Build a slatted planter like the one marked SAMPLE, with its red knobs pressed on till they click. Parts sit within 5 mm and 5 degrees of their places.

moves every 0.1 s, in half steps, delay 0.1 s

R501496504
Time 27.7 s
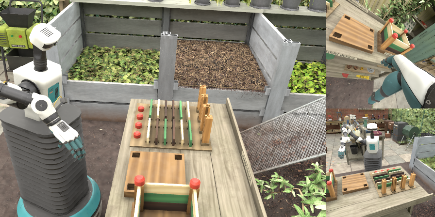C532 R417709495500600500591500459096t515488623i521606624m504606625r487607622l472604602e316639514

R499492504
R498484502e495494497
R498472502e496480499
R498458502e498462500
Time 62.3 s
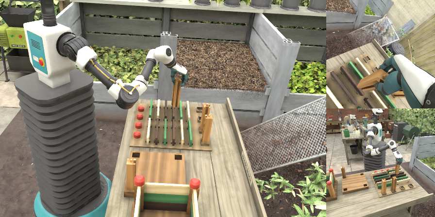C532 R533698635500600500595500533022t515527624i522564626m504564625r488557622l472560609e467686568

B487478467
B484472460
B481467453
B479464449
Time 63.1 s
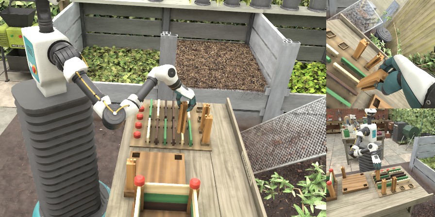C532 R540700567499600501600501509022t515527624i522564626m504564625r488557622l472560609e458686520

B485479465
B488484473
B492490483
hold
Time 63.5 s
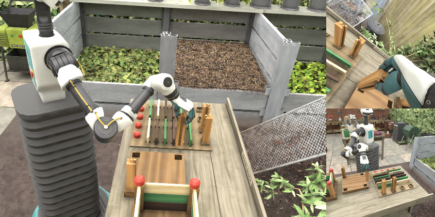C532 R534697542500600500600500499022t515527624i522564626m504564625r488557622l472560609e451686502

hold
hold
hold
hold
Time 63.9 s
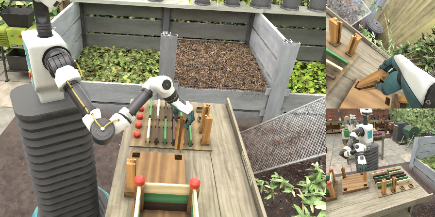C532 R534698539500600500600500498022t515527624i522564626m504564625r488557622l472560609e449686500

hold
hold
hold
hold
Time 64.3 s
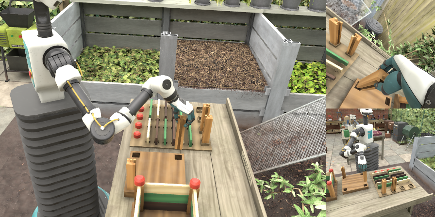C532 R534698538500600500600500498022t515527624i522564626m504564625r488557622l472560609e449686499

hold
R500516500499496498500
R501534496499492498500t501519494
R499548496
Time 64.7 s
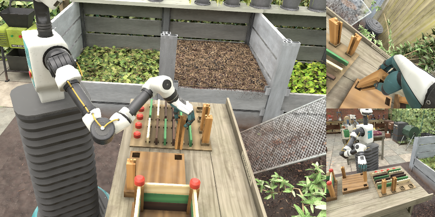C532 R535699538500600500600500499022t515527624i522564626m504564625r488557622l472560609e449686499

R501544498
R499536502
R499528504
R497520503
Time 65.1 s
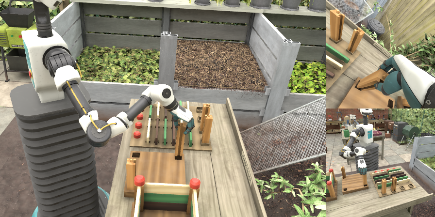C532 R535708537501600500600499502022t515527624i522564626m504564625r488557622l472560609e445689498

R498518501
R498518501
R498522501
R499526504
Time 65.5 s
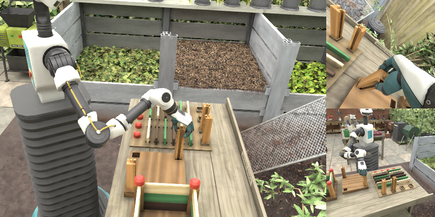C532 R535713537501600500600499501022t515527624i522564626m504564625r488557622l472560609e443691499

R499530502
R499528502
R498522501
hold
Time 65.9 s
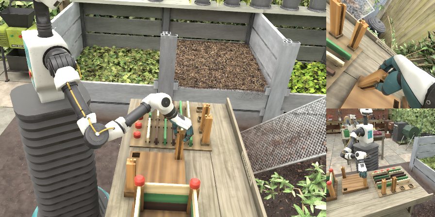C532 R535719537501600500600499501022t515527624i522564626m504564625r488557622l472560609e442694501

R498502501
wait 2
Rt501515497i499489497m501494498
Rt500505499i499496499m500498499
Rt500499500i500501500m500501500r500501500l500501500
Rt500497500i500503500m500503500r500504500l500504500
